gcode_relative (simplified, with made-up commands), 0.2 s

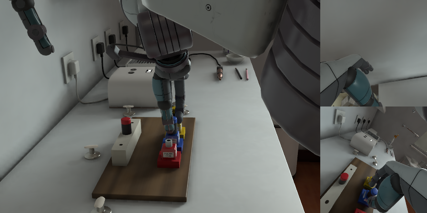R 516 -197 86, -2 -2 -100, -44 -90 3, 29, tips 21 33 153, 34 83 155, 9 83 154. L 819 -22 309, 0 0 -100, -100 0 0, 119, tips 22 14 152, 30 -130 154, 6 -130 154. Camera 702 543 408, -20 -91 -35, -97 23 -4

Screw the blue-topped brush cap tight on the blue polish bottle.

T1 G91 G1 X0.1 Y0.6 Z1.5 A0.0 B0.0 C0.0 S21.8
T1 M100 (thumb) -0.1 4.8 0.0
T1 M100 (index) -1.0 -4.4 0.0
T1 M100 (middle) 0.0 -4.9 0.0
T2 G91 G1 X-0.1 Y0.0 Z0.0
